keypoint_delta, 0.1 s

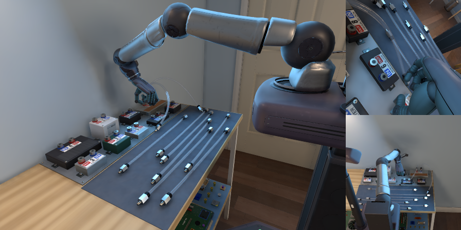R -137 349 903, -16 99 0, 98 16 -13, 16, tips 17 25 106, 17 69 108, 6 43 74, -10 40 66, -22 39 59. Base. Camera 451, -1 40 91, 100 3 0

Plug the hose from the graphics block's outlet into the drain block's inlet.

R520495499490494462488494454t500499500i500500500m500500500l500500499
